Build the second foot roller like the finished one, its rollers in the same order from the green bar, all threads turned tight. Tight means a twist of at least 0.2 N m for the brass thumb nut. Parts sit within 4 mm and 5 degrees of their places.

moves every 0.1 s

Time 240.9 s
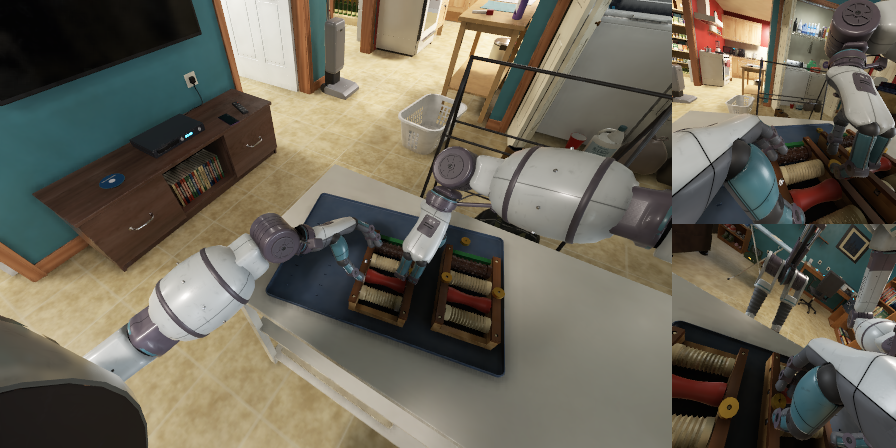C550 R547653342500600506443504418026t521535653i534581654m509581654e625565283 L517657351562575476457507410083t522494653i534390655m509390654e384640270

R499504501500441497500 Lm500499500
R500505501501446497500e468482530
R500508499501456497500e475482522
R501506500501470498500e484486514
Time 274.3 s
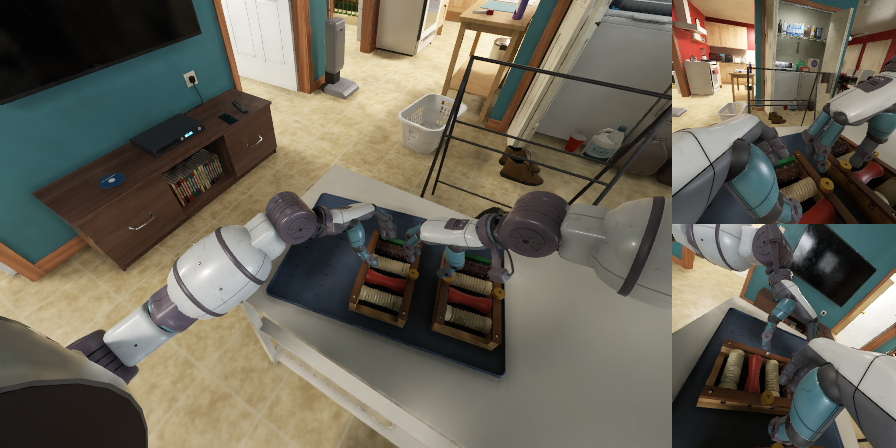C550 R555644341498600505428495570057t521520653i533597655m509597655e653552246 L529647355554581477447511416061t522484653i534402654m509403654e394639284

R550486492509523506500t500488500i500511500m500511500 L556498517510515512500t500490500i500511500m500511500
R550487492510524506500t500490500i500510500m500510500 L556499516510515512500t500491500i500511500m500506500
R549486492510525505500 L554497517510515511500t500491500i500504500m500505500
R548487492510525505500 L554498517510515511500t500496500i500504500m500504500
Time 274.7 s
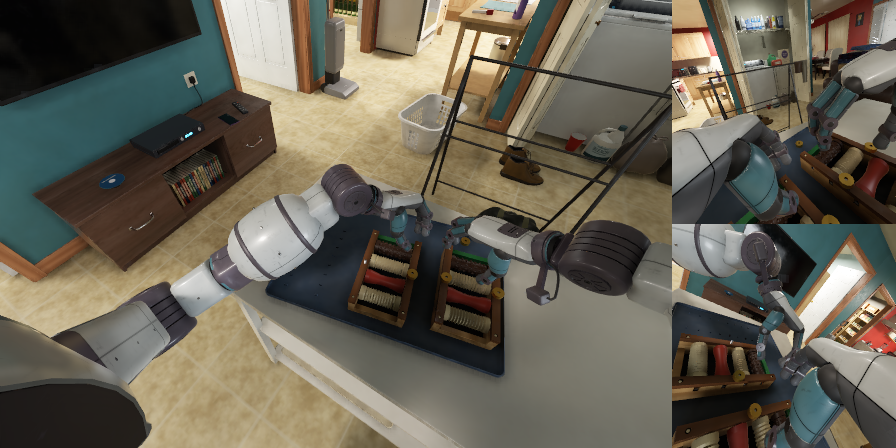C550 R575638338494598519457480588082t521507653i533609655m509609655e659559219 L550647362535591479428511431039t522473653i534415654m509413654e415635306

R546488493510524505500e505513448 L555499517511515511500t500497500
R543489493509522504500 L556499516511515511500t500501500i500499500m499500500
R535491495508518503500 L555500516511515511500t500496499i500501500m500502499
R525493497506513502500 L555498516511515511500t500499500m500501500
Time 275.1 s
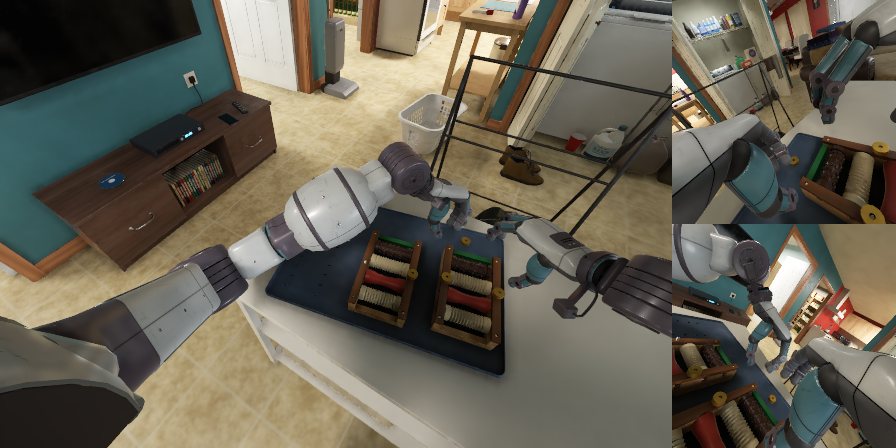C550 R592632336496594533487467593084t521506653i533610655m509610655e661563200 L572647369515598488413507451035t522471653i534415654m509416654e440626322

R515497498503508501500 L551504514510514510500t500498500i500500501m500501500
R506499499 L547513513509512509500t500494499i500502500m500503500
L535524510507509507500t500499500i500501500m500499500
L520532506504505504500
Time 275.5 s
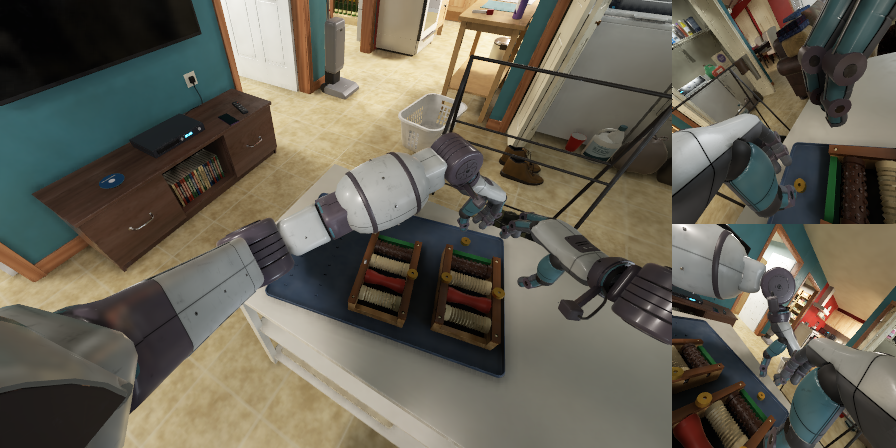C550 R596631335498593536494464593084t521506653i533610655m509610655e660563197 L591651375500600498405500468028t522466653i534417655m509418654e462617329

L507533503502502501500
L501528501
L499518500
hold
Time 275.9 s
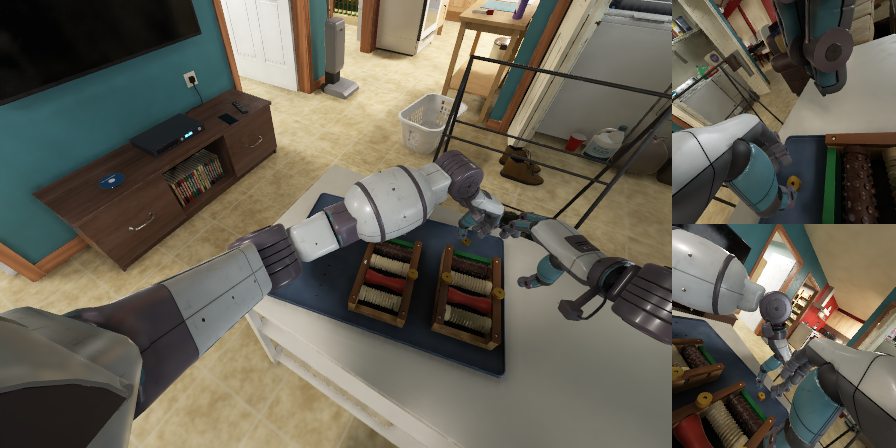C550 R596631335498593536494464593084t521506653i533610655m509610655e661563197 L593663376499600500405499470031t522468653i534417655m509416654e465619326

L500502499
hold
hold
Le497494505
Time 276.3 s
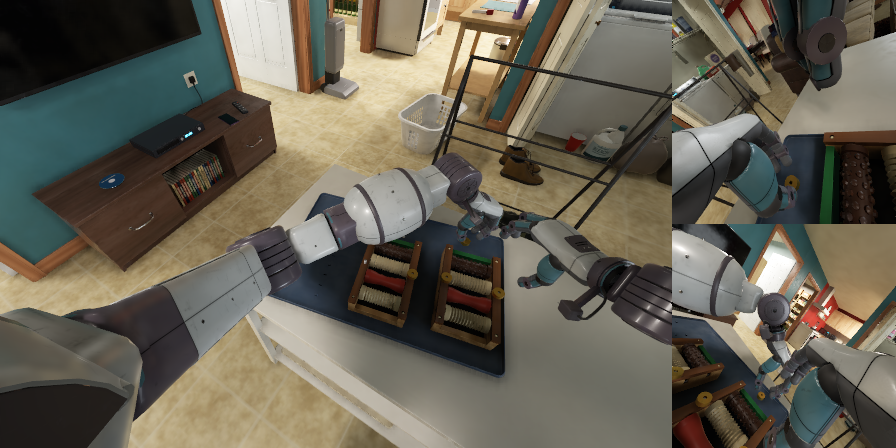C550 R596631335498593536494464593084t521506653i533610655m509610655e661563197 L593663375499600500405499470031t522468653i534417655m509416654e464619326

Le492484514
L500499501e490476520
Le490474522
Le491473521
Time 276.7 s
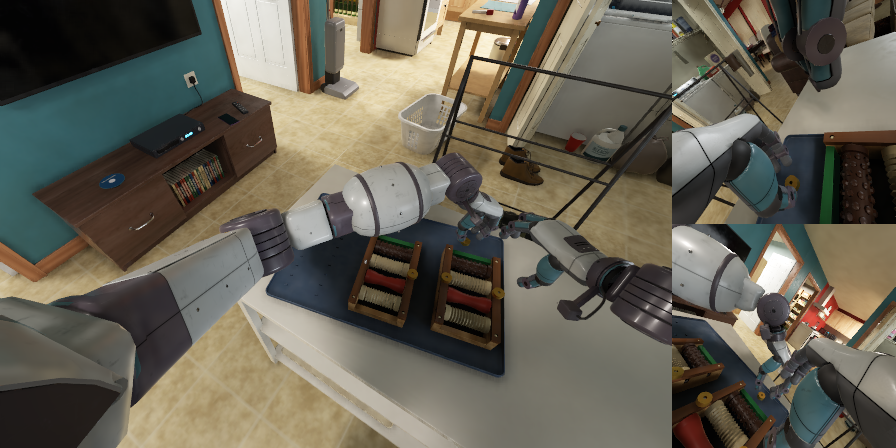C550 R596632335498593536494464593084t521506653i533610655m509610655e661564197 L593663376499600501405499470031t522468653i534417655m509416654e461611333

L500500499e492472520
Le494471519
Le496470518
Le497470517
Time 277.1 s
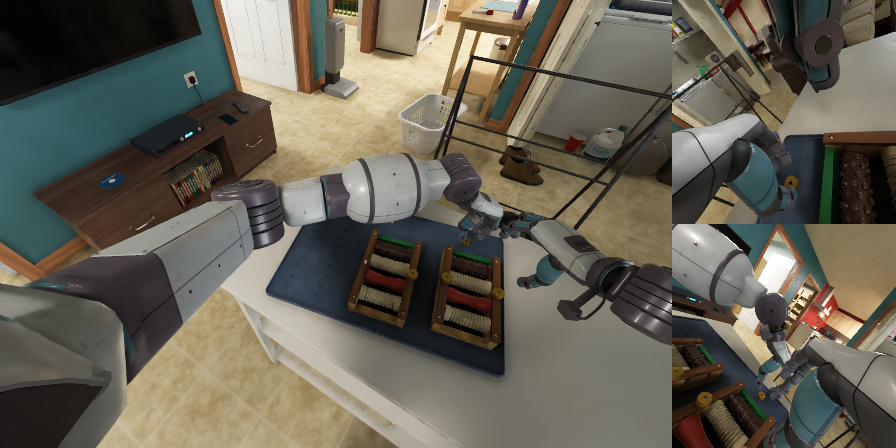C550 R596632335498593536494464593084t521506653i533610655m509610655e661564197 L593664376499600501405499470031t522468653i534417655m509416654e459599341

Le499478512
hold
hold
hold
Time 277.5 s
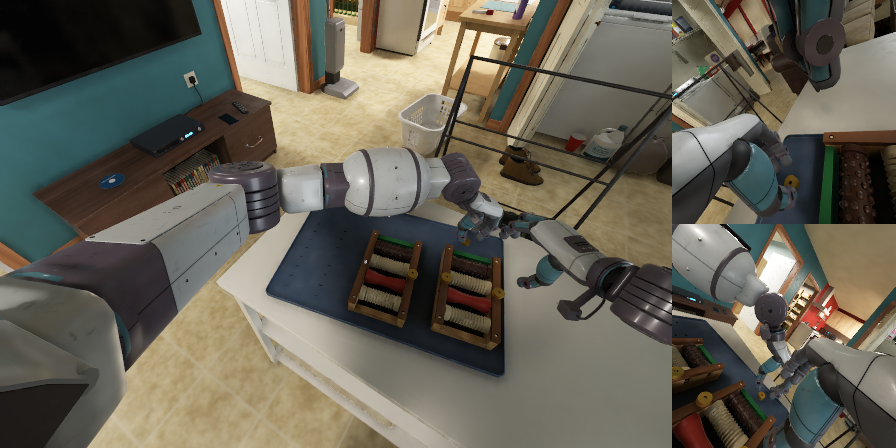C550 R596632335498593536494464593084t521506653i533610655m509610655e661564197 L593664376499600500405499470031t522468653i534417655m509416654e458594344

L499505501500501500500
L498511502500502499500
L499514502
L499512502
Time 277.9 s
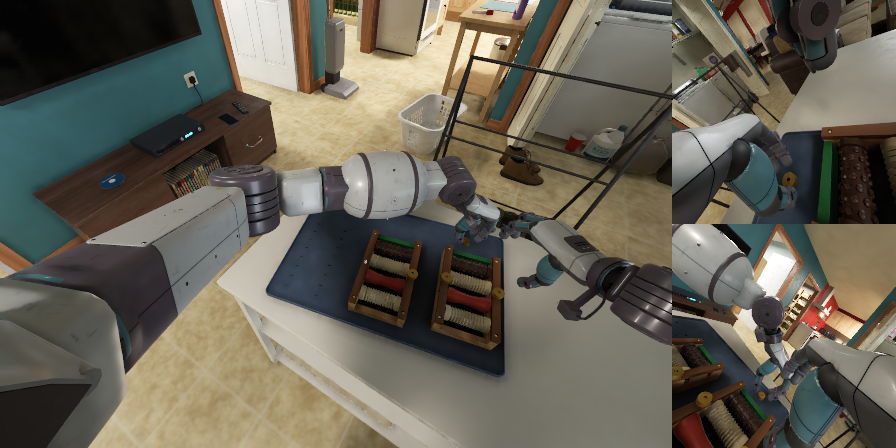C550 R596632335498593536494464593084t521506653i533610655m509610655e661564197 L592667376500600500404500471031t522468653i534417655m509416654e458596343

L500510500
L500509500
hold
L500502500
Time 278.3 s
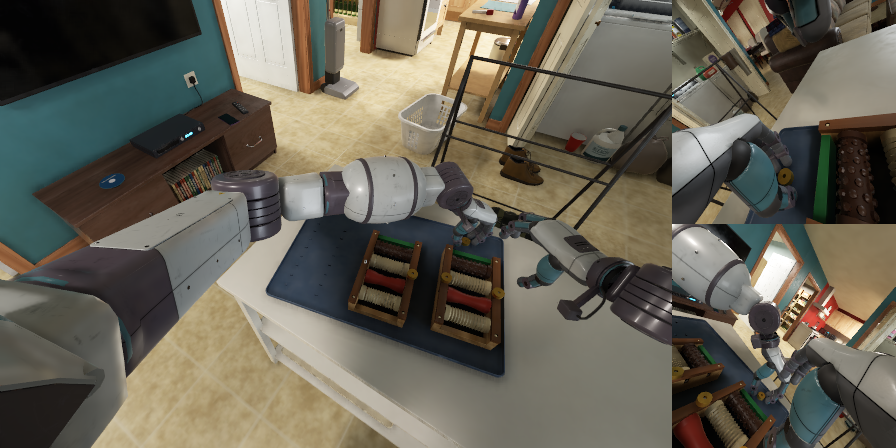C550 R596632335498593536494464593084t521506653i533610655m509610655e661564197 L592671376500600500404500471031t522468653i534417655m509416654e459597342

hold
hold
Lt500497500i500503500m500503500
Lt500494500i500505500m500506500
Lt500491500
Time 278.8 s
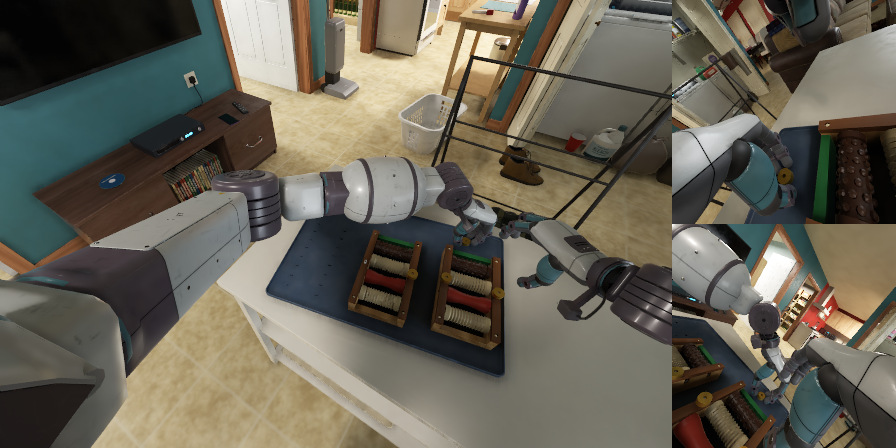C550 R596632335498593536494464593084t521506653i533610655m509610655e661564197 L592671376500600500404500471024t522465653i534420655m509420654e459597342

Lt500496500i500505500m500505500
Lt500496500i500505500m500505500
Lt500499500i500501500m500501500
Lt500493498i499502499m500502499
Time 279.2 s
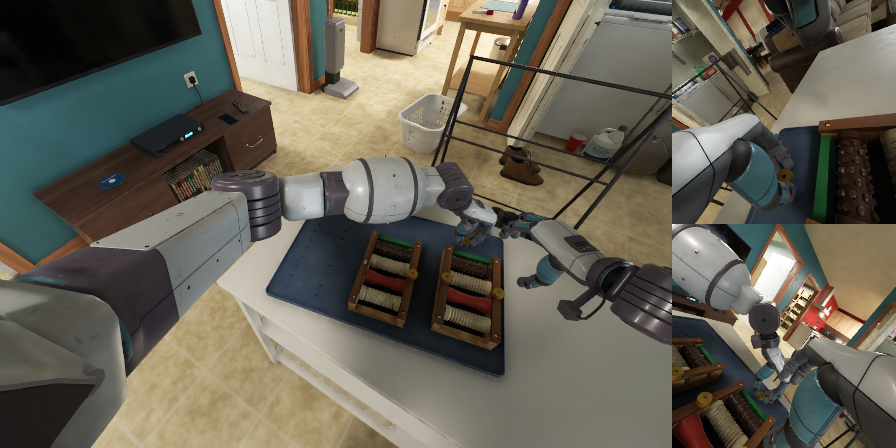C550 R596632335498593536494464593084t521506653i533610655m509610655e661564197 L592670376500600500404500471018t522462653i534423655m509423655e459597342

Lt501488496i499504498m500503498
L500495500t501487496i499505498m499505498
L500483500t501488497i499507498m499506498
L500470500e496485509
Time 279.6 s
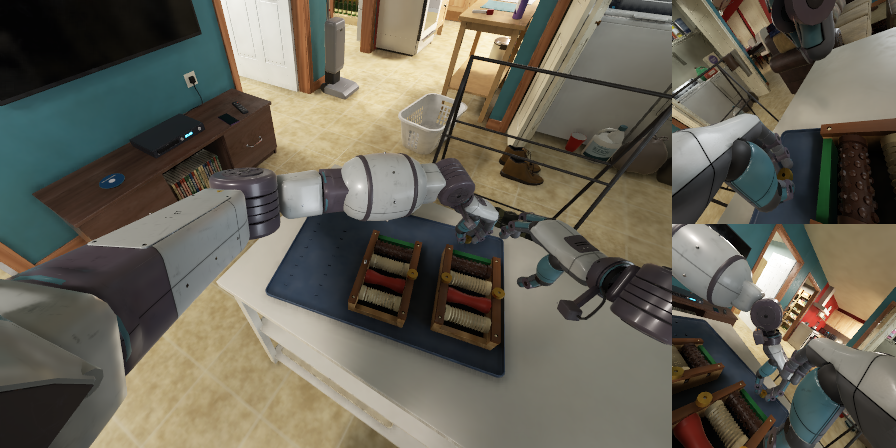C550 R596632335498593536494464593084t521506653i533610655m509610655e661563197 L592666376500600500404500471015t522459652i533423654m508423654e458596343

L500460500t500489497e495480511
L493458498e489480510
L484459495499501500500e479483509
L471471490499503500500e468488507
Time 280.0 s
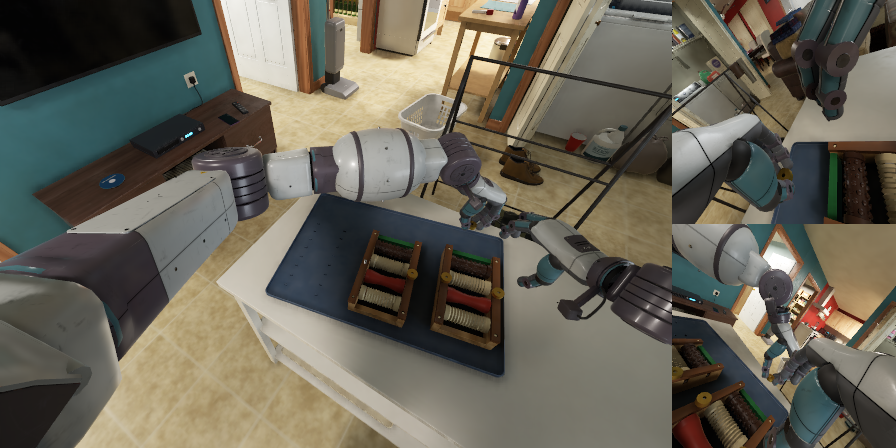C550 R596632335498593536494464593084t521506653i533610655m509610655e660563197 L588649375500600500404500472015t522459653i533424654m508423654e453588347

L459486488500504501500
L452495486500504500500
L450500485499505500500
L450501484499505500500
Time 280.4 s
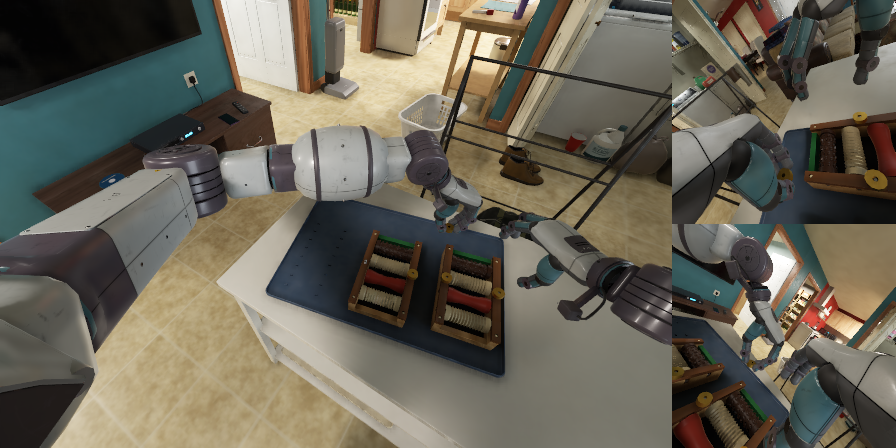C550 R596632335498593536494464593084t521506653i533610655m509610655e661563197 L569647369500600501402501478015t522459653i533424654m508423654e433587347

L450501484499504501500e451495494
L450501484499504501500e451493493
L450500485499505501500e452492491
L450501485499505500500e452493488
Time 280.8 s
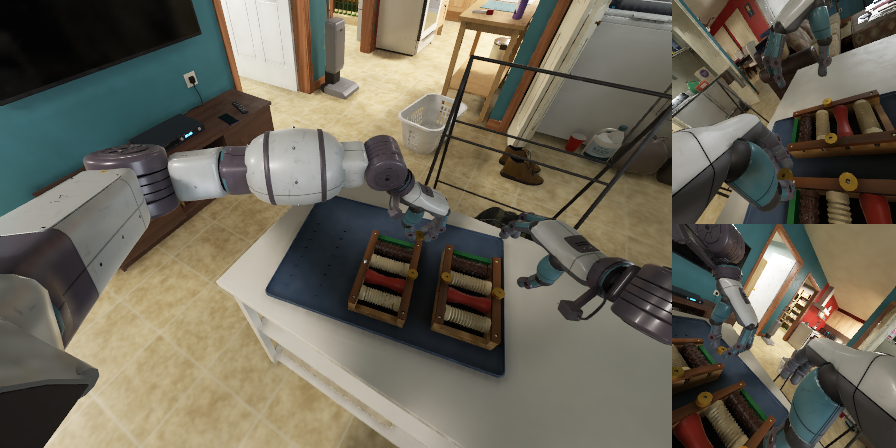C550 R596631335498593536494464593084t521506653i533610655m509610655e661563197 L548647362500600501401500484015t522459653i533424654m508423654e413585344

L450501485499504500500e452491486
L450502484499504501500
L451501484499505501500
L453502485499505500500
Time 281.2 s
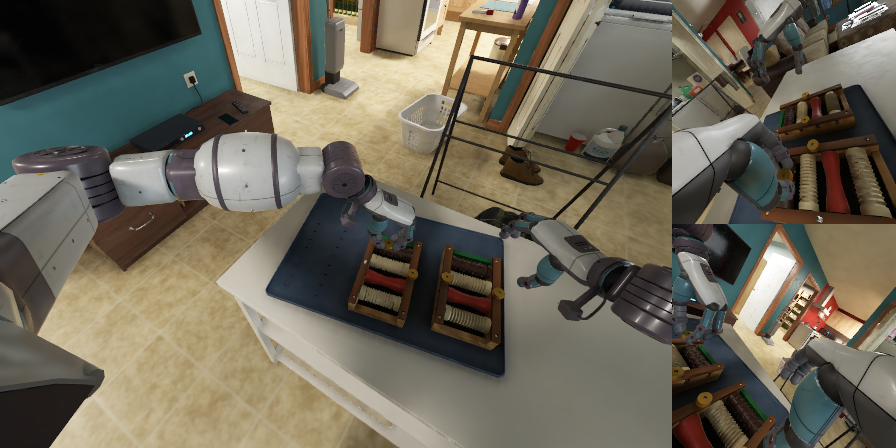C550 R596631335498593536494464593084t521506653i533610655m509610655e661563197 L528647356500600501400500491015t522459653i533424654m508423654e393581338

L456505487499504500500
L467510490499503501500
L483515495
L495515499
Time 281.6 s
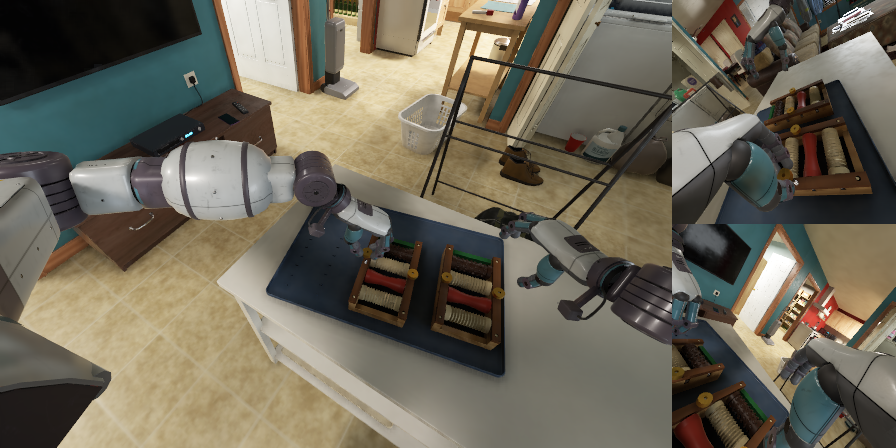C550 R597631335498593536494464593084t521506653i533610655m509610655e661563197 L517651353500600500400500494015t522459653i533424654m508423654e381580332

hold
L501502501
hold
hold
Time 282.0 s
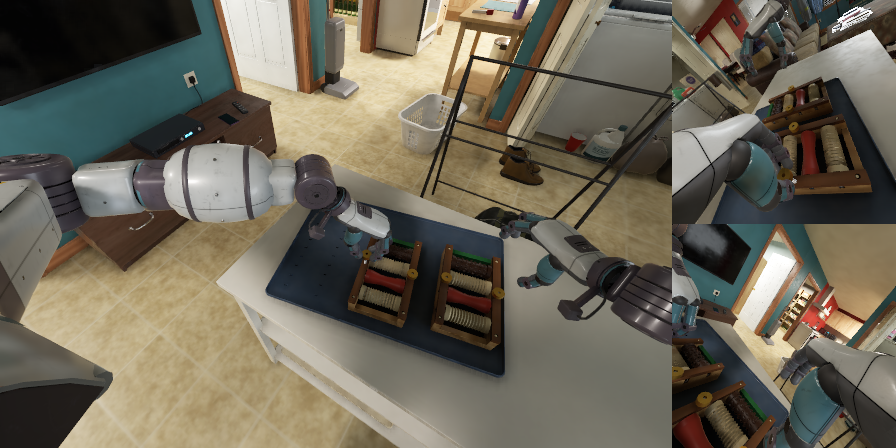C550 R596631335498593536494464593084t521506653i533610655m509610655e661563197 L517653353499600500400499494015t522459653i533424654m508423654e381580331

R491503501499501504500
R482506503498502509500 L500500500
R472509504497503513500
R466510505496503515500 Lt499489497m500506497
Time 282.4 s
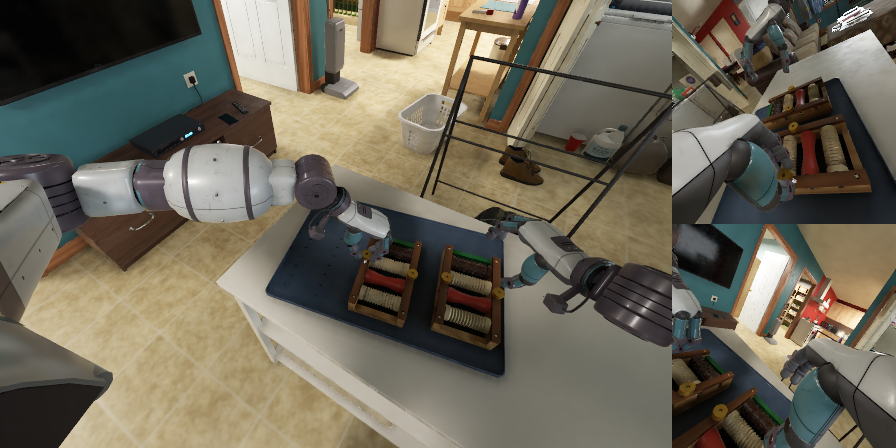C550 R587634336486593533502467594084t521506653i533610655m509610655e660567200 L516653353499600500400499494015t522459653i533424654m508423654e381580331

R462511505495503516500e495515521
R461510506495503517500e495516521
R462511505495503517500e493519519
R463513505495504517500e492522517
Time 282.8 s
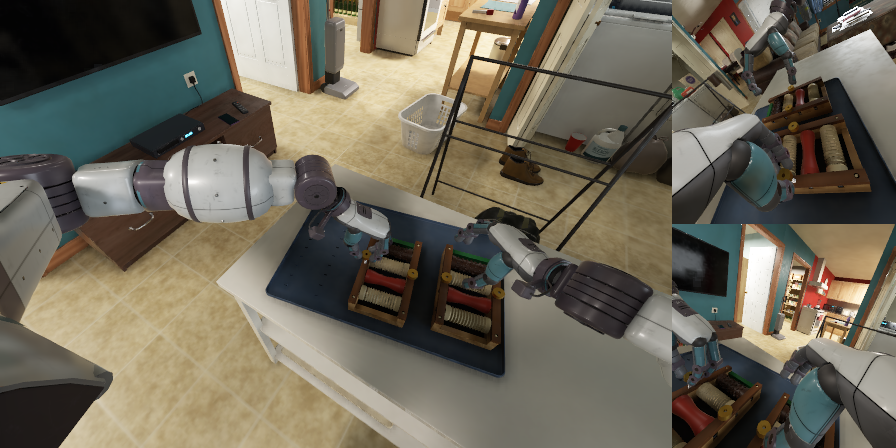C550 R571639338465590527513476596084t521506653i533610655m509610655e658574209 L516653353499600500400499494015t521459653i533424654m508424654e381581331

R463511506496504517500e491523516
R462512505496504517500e490525516
R462512504495503517500e488527514
R463512505496503516500e487528513
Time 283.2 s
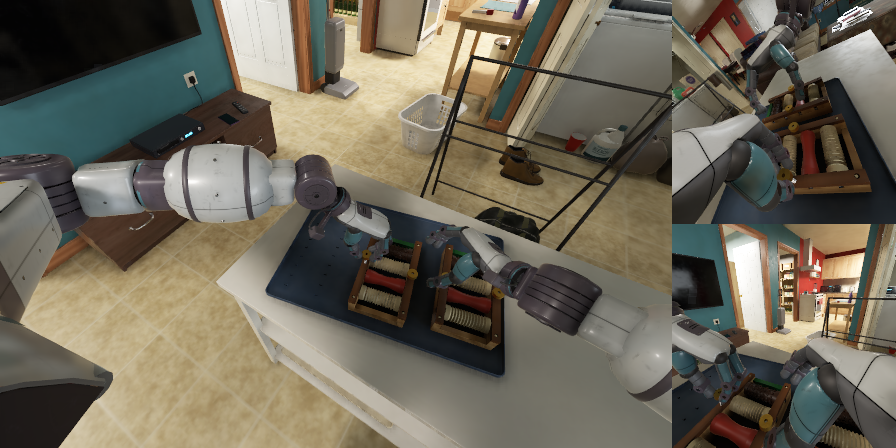C550 R554643340445580524523487596084t521506653i533610655m509610655e653584216 L517653353499600500400499494015t521459653i533424654m508424654e381581331

R471517504497503513500
R480523502498502509500
R490521501499501505500
R497518500
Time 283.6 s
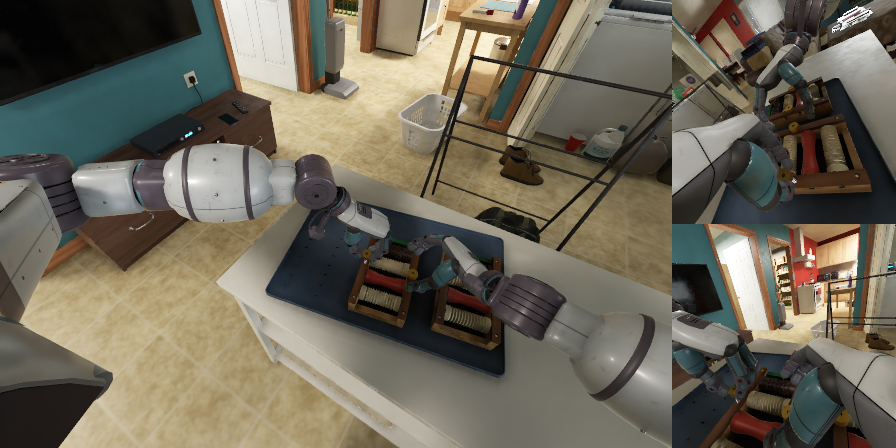C550 R546651341437574523527493596084t521506653i533610655m509610655e649594218 L516653353499600500400499494015t521459653i533424654m508424654e381580331

R500510500
hold
R500500500
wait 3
R500499500
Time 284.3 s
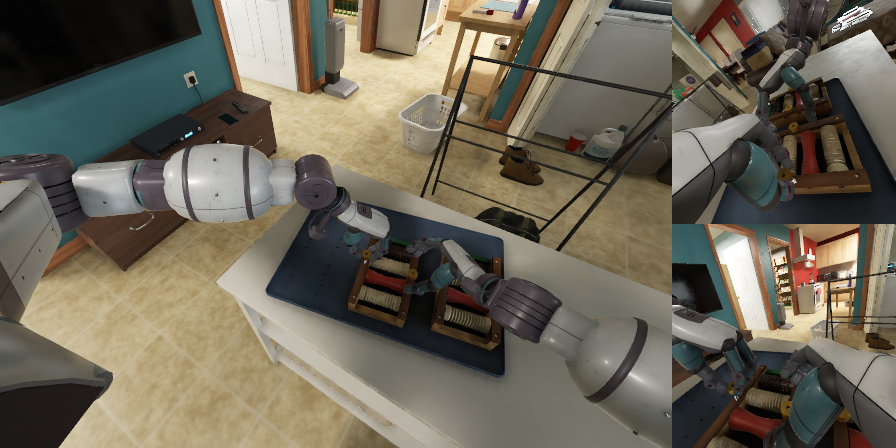C550 R546653341437574524527492596084t521506653i533610655m509610655e648596218 L516653353499600500400499494015t521459653i533424654m508424654e381580331

hold
R500499500
hold
hold
R500506500 L500502498
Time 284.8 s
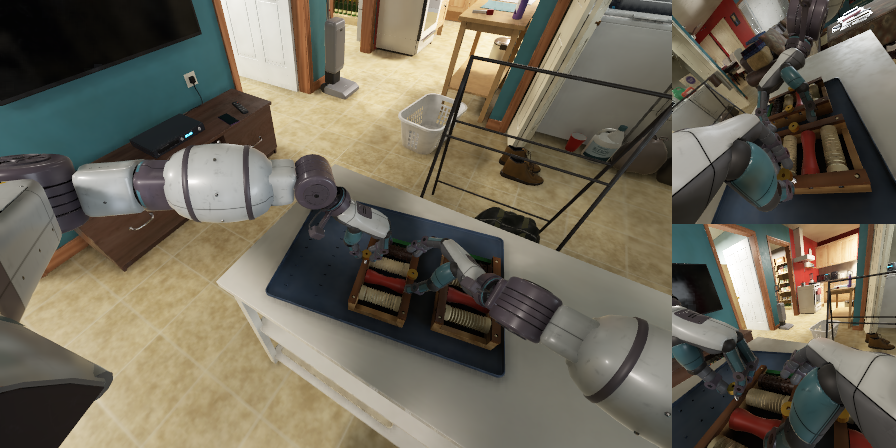C550 R546653341437574524527492596084t521506653i533610655m509610655e648596218 L516653353499600500400499494015t521459653i533424654m508424654e381580331

R501511500 L500504496
R501513500
R501510500 L500501498
R500507499
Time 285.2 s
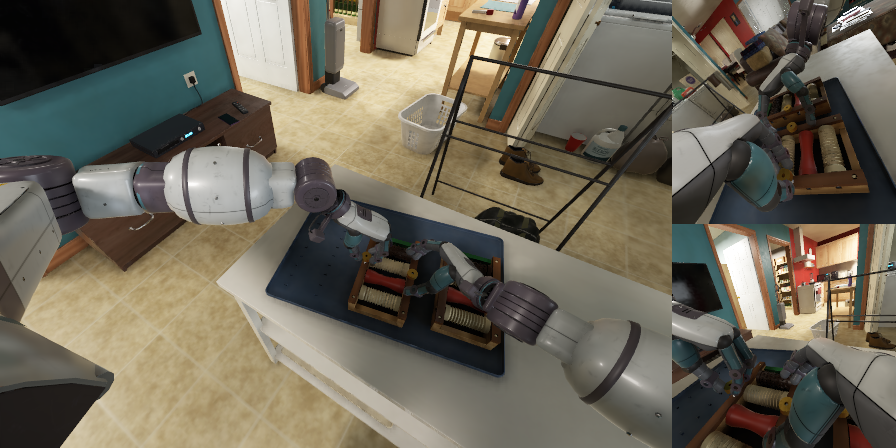C550 R546656342437574523527492596084t523506653i533610655m509610654e647597217 L517654352500600500400500494015t521459653i533424654m508424654e381581331

R499506499500500500500t498500500
hold
Rt497499500m499499500 L500500501
Rt496499500
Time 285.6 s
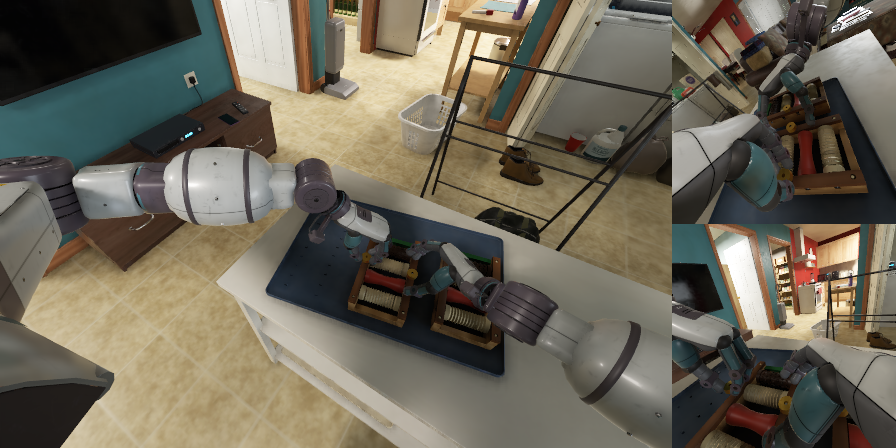C550 R546656342437574523526492596084t524506653i533610655m510611654e647597217 L516654351499600500400499494015t521459653i533424654m508424654e381581331

hold
Rt495499500 L500499501
L500499502
Rt494498500m499498501
Rt494498499
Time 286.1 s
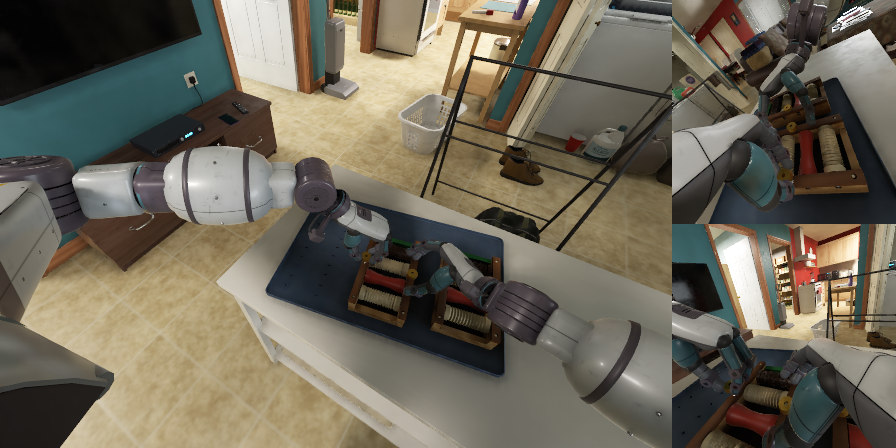C550 R547656342437574523526492596084t523506654i533610655m509611654e647597218 L516654352499600500400499494015t521459653i533424654m508424654e381581331

hold
Rt497501500i500499500m499498500
Rt498506500i500497500m500496500
Rt498507500i500496500 L500500500
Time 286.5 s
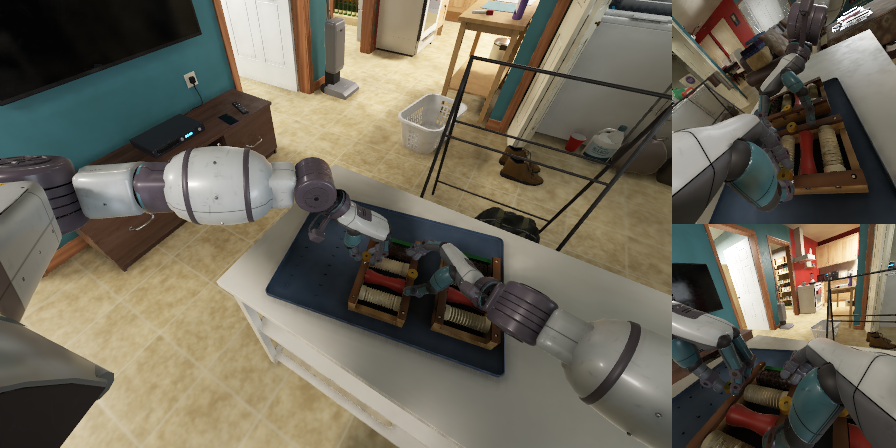C550 R546656342437574523527492596082t523507653i533609655m510610655e647597217 L516654352499600500400499494015t521459653i533424654m508424654e381581331

Rt498505500i500498500m499497500 L500501500500499499500
Rt498503500m499498500 L499502500t501489497i499506498m501506498
Rt498501500i500501500 L499503501500500500500
Rt498500500i500502500m499499500 L500504501
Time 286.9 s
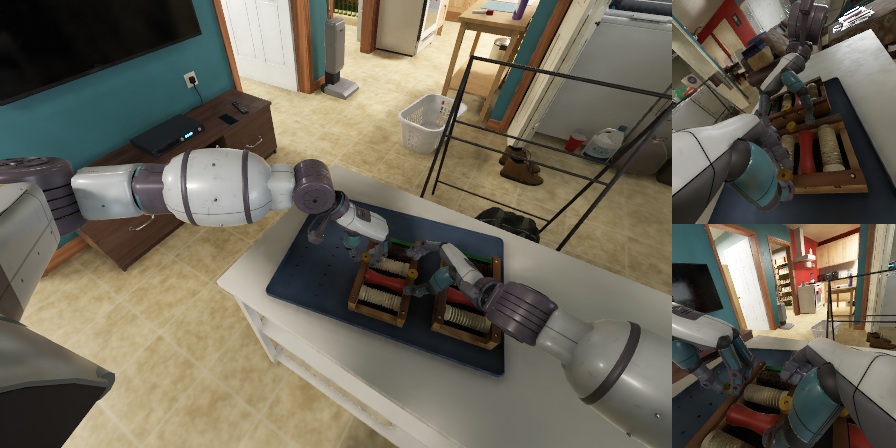C550 R547656342437574523526492596080t524508653i533607655m510610654e647597217 L516654352500600500400500493015t521459653i533424654m509423654e381581331

L501505501
Rt497499500 L500505500e501499501
L500504500
Rm499500500
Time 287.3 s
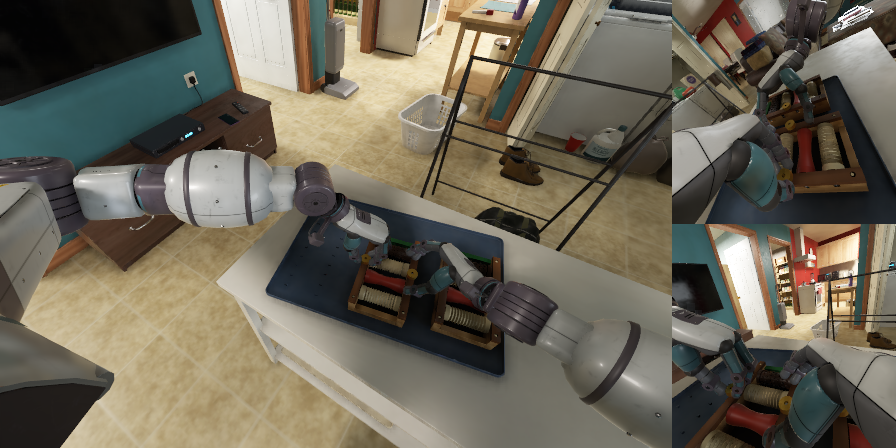C550 R546656342437574523526492596081t524508653i533609655m510610654e647597217 L516656352500600500400500494015t521459653i533424654m509423654e381581331

hold
Ri500501500
hold
L500500501500503500500t502481493i498510497m499509496
Rt497499500 L499499501500509500500t503474490i498513495m499513494
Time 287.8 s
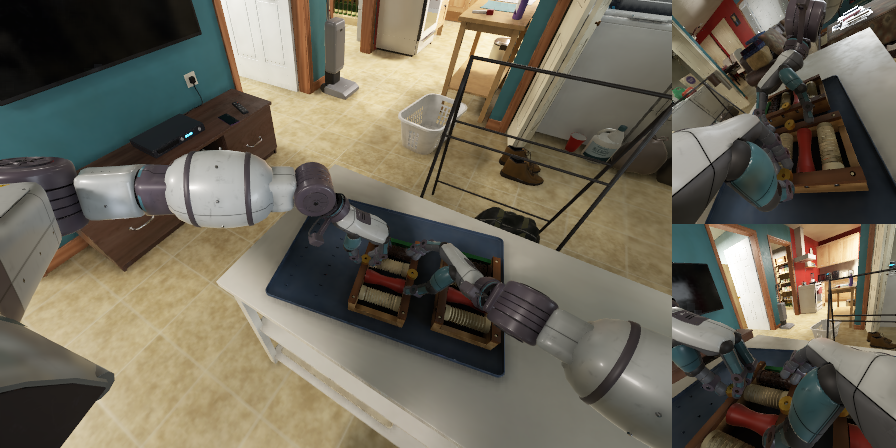C550 R546656341437574523526492596081t524508653i533610655m510610654e647597217 L516656352500600500400500495015t521459653i533424654m509423654e381581331

L499499502500517500500t503473490
L500499502500526500500t503473490i498515495m499514494
L500499502500534501500t503472489m499515494
L500499502500539501500
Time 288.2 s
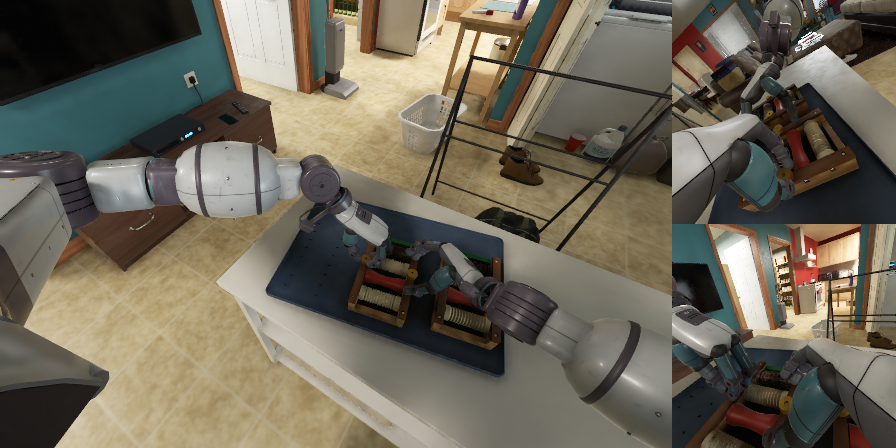C550 R546656342437574523526492596081t524508653i533610655m510610654e647597218 L516656352500600501404500529013t522458652i534425654m509424654e386581334

L500499502500544501500t502474490m499514494
L501500502499549501500e543503521
L501500502499553501500t502476491i497514495m500513494
L502500502500555501500t502477492i497512496m500512495e556498522
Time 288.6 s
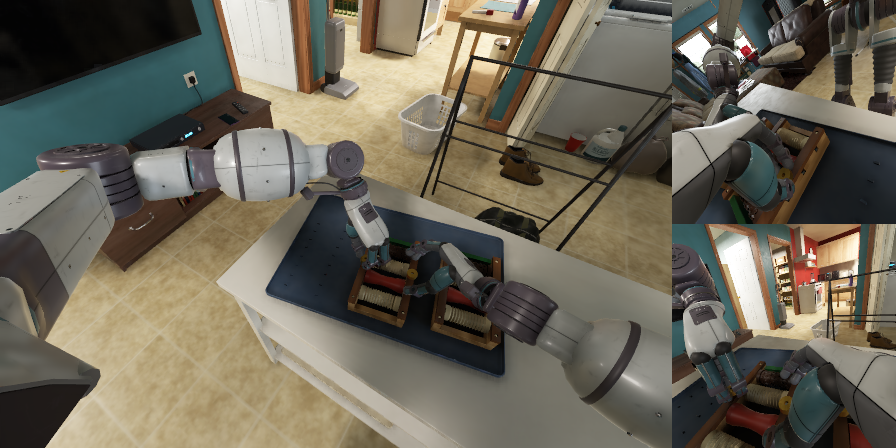C550 R546656341437574523526492596081t524508654i533610655m510610654e647597217 L516656353501600500444501583013t522458652i534425654m508424654e402582342

L502500501501556502500t501478492
L502500501501556502500t501479492m499511495e557493518
L502500500501556502500t501479493i498512496
L503500500501556502500i498511496m500510496e548489513
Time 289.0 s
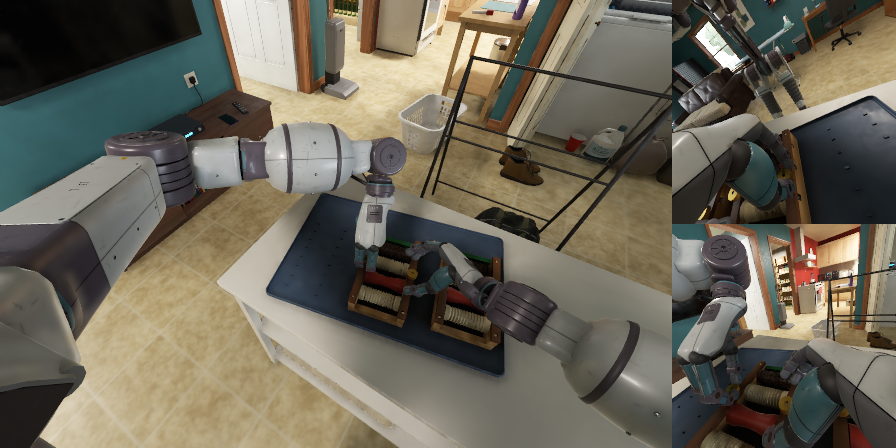C550 R546657342437574523526492596081t524508654i533610655m510610654e647597218 L517656353502600499521500598013t523458653i534425654m508425654e423581349

L502500499502555502500
L502500499502555502500e535486509
L502500498501551502500e529478509
L501500498501542502500e525463511
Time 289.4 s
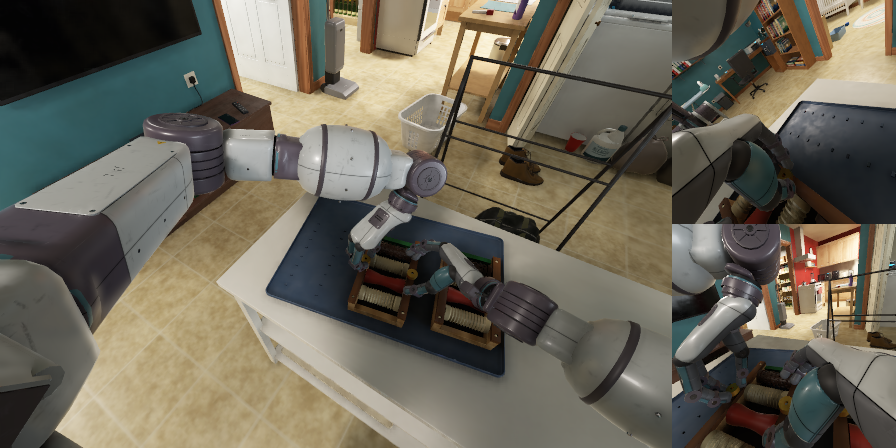C550 R546656341437574523526492596081t524508654i533610655m510610654e647597217 L517656352501600499583500556013t523459653i534425654m509425654e437574352

L500500499501529501500t499479492e519461510
L500501499501514501500
hold
hold
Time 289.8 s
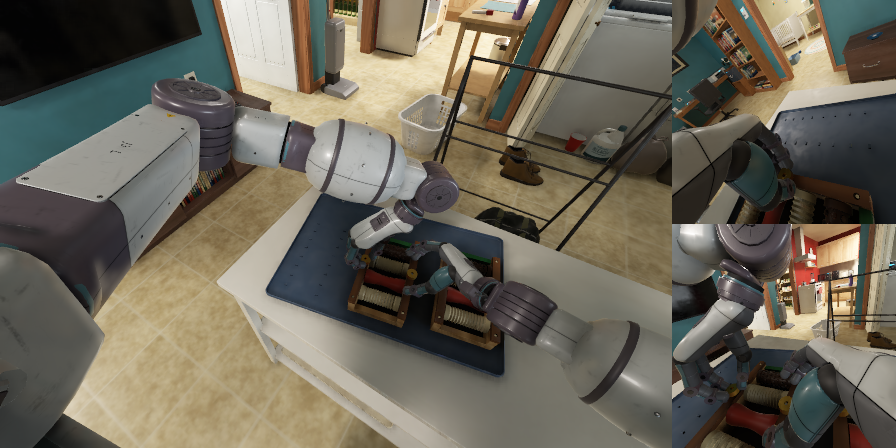C550 R546656342437574523526492596081t524508654i533610655m510610654e647597218 L517656352500600499595501532013t523459653i534425654m509425654e442565355

L500500500t499482494i498510497m500508497e501494501
L500500500500498500500t499493498i499504499m500503499e502490502
L500500500501497500500t501500500i500499500m500499500e502489502
L500500500501495499500t500501500e500491502
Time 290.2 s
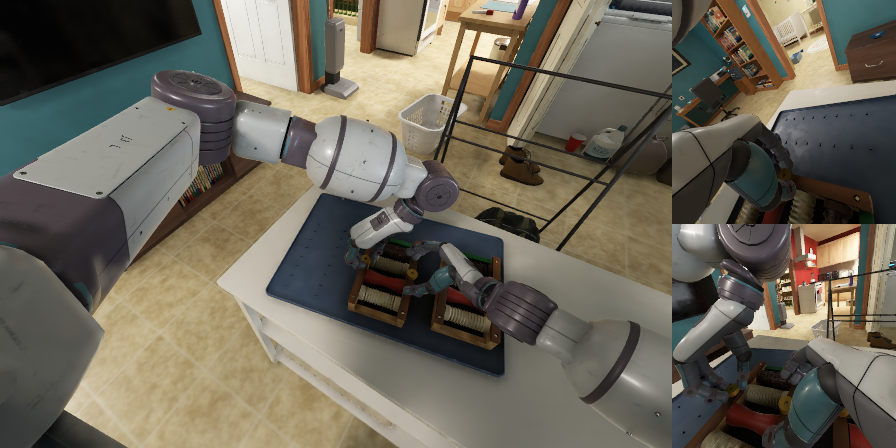C550 R546656342437574523526492596081t524508654i533610655m510610654e647597218 L517656352500600500594500534015t523460653i534424654m509424654e443562355

R500505500 L499498501501490497500i500499500m500499500
L499495502502481496500t499500500i500499500m500499500
L499493502502465497500t500502500i500498500m500498500e478505498
L500494502501451499500t500503500i500497500m500497500e474507497
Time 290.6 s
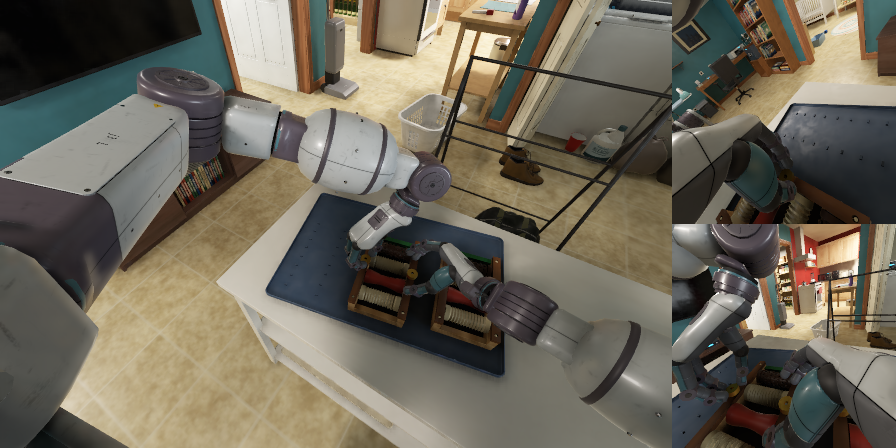C550 R546656341437574523526492596081t524508654i533610655m510610654e647597217 L517654352503600503580495559019t523461653i534421654m509422654e438561355

L499495502500446499500t500502500e469508495
L499497502499447499500t499502500i500499500e462514492
L498498502499446499500m500499500
L497501501499443499500t499502500
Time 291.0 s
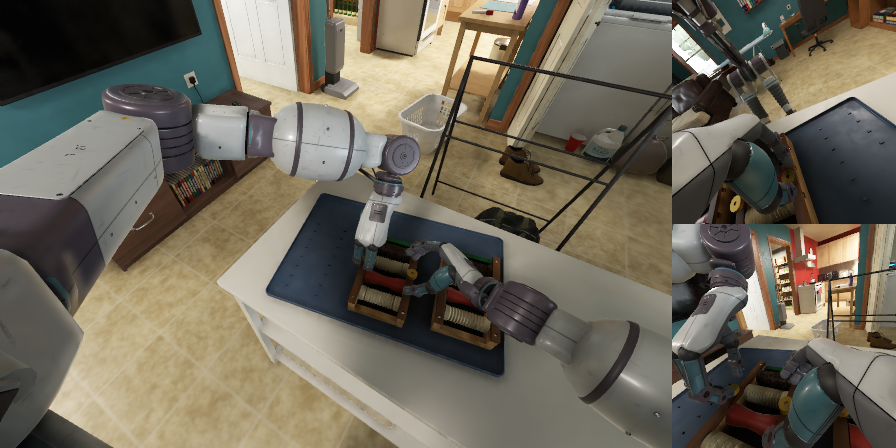C550 R546657342437574523526492596081t524508654i533610655m510610654e647597218 L517653353500600506516495599024t523464653i534419654m509420654e424566353

L498500501500441499500m500499500e447506486
L498500501500441499500t499501500i500499500
L499500500499444498500e448498483
L499501499499447498500
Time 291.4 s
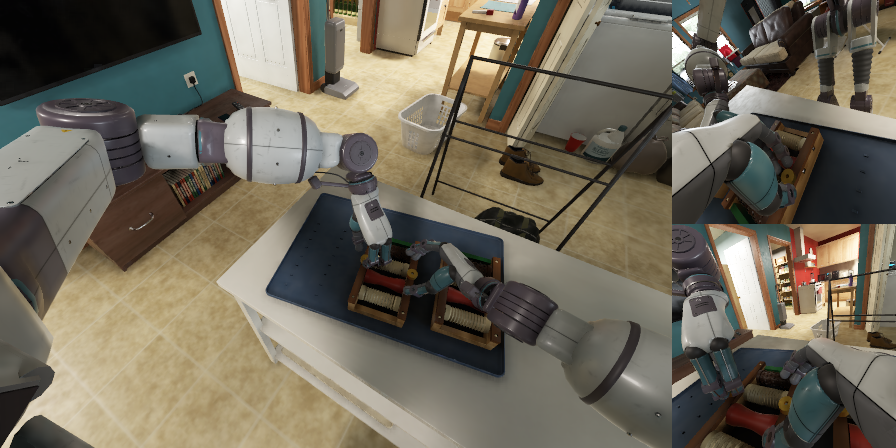C550 R546656341437574523526492596081t524508654i533610655m510610654e647597217 L516653353495600504438494578026t522465653i534419654m509419654e403567347

L499500499500452498500
L500500499501457498500e468491486
L500500499501462498500
L501500499500465499500e482490493
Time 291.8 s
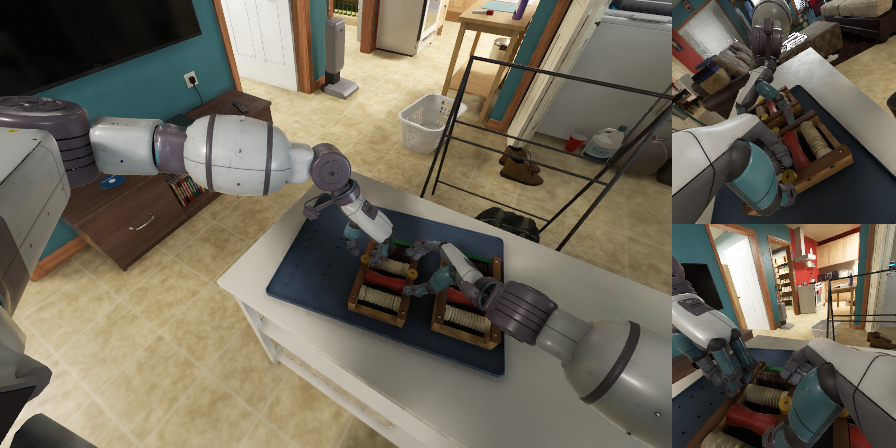C550 R546657342437574523526492596081t524508654i533610655m510610654e647597218 L516653353494600501404494526026t522465653i534418654m509419654e390564342

L500502499500467499500e486492495
L501501500500468499500
L500500500501469499500
L499501499501468500500
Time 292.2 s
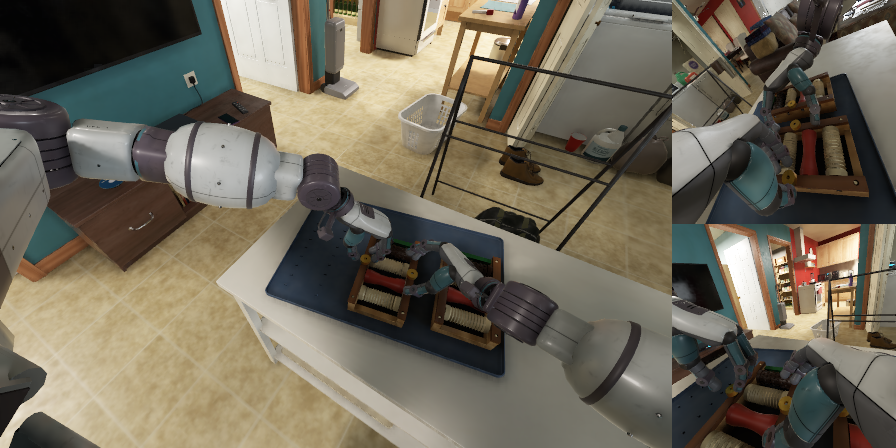C550 R546656341437574523526492596081t524508654i533610655m510610654e647597217 L516653352494600498402494480026t522465653i534418654m509419654e385563339

L500500499501466500500
L500501500501462500500
L501501500501458500500e509524498
L501501500501454500500
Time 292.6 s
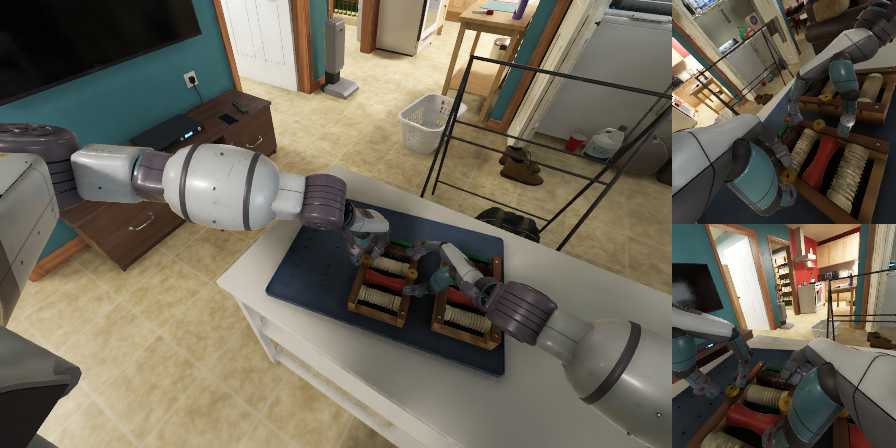C550 R546656341437574523526492596081t524508654i533610655m510610654e647597217 L516653351496600495426493433026t522465653i534418654m509419654e386572337

L502500500501449500500e530529506
L501504500501445501500
L502505501501443502500e551537510
L502507501501447502500e552535507
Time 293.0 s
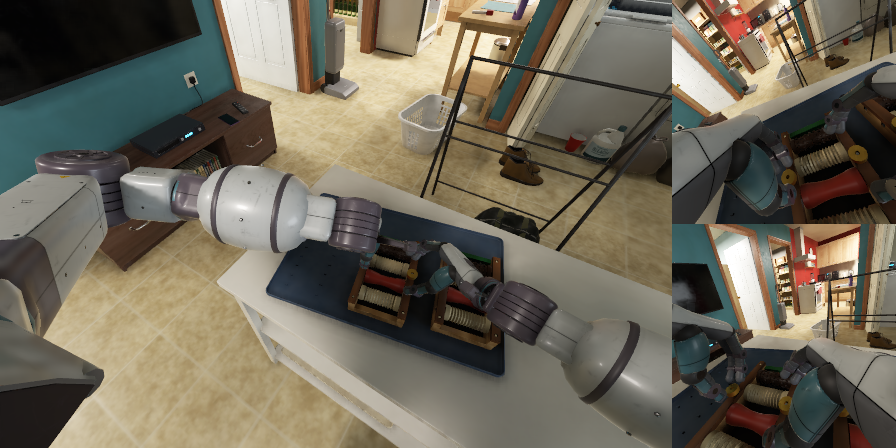C550 R546656342437574523526492596081t524508654i533610655m510610654e647597218 L517654352501600493494493400026t522465653i534418654m509419654e400586340

L502508501501457502500e544530503
L501507501501471502500e531521500
Le517511500
L500501500500497502500
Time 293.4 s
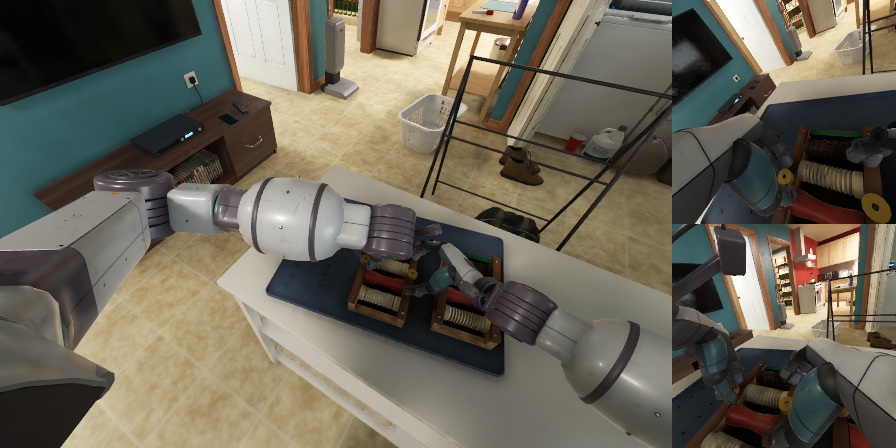C550 R546656342437574523526492596082t524508654i533610655m510610654e647597217 L517656352503600495537494407026t522465653i534418654m509419654e412594340

hold
hold
L500501501t500497500i500503500m500503500
Lt500496500i500505500m500505500
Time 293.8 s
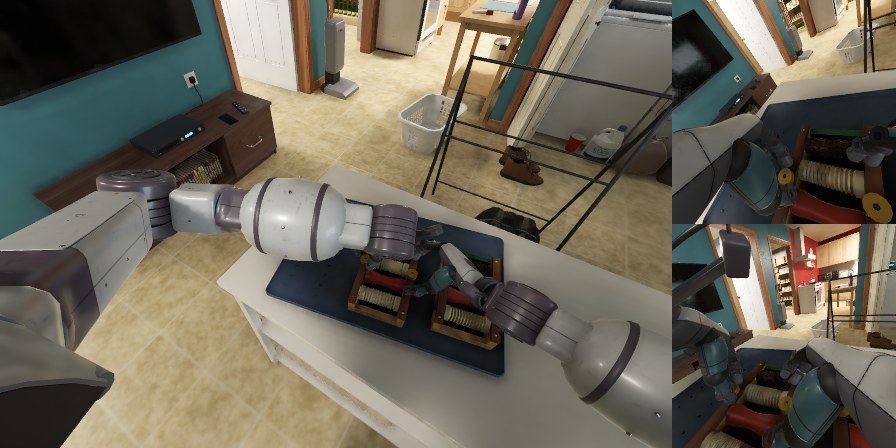C550 R546656342437574523526492596081t524508654i533610655m510610654e647597218 L517656352501600495537495407023t522464653i534420655m509420654e412595340

L500501501500501501500
L501501500500504501500t500496500i500505500m500505500
L501501500500511500500t500495499i499502499m500502499
L500501500500521500500t502481494i498509497m500508496
